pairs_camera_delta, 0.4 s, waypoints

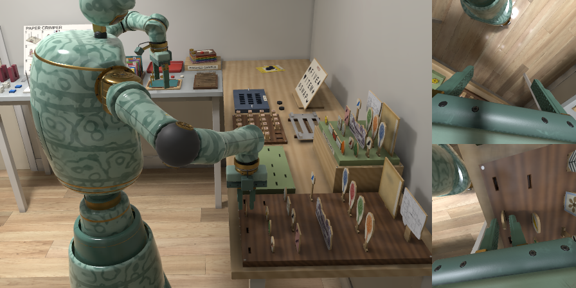R 87 175 1187, 2 88 47, 100 -2 -1, 21. L -213 -249 1611, 2 88 47, -42 -41 81, 110. Base. Camera 748, -2 -88 -47

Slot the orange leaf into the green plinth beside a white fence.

R: position x=+0 y=+0 z=+0 rotation rx=+0.2 ry=+0.2 rz=+0.0 grip=-21 | L: position x=+0 y=+0 z=+0
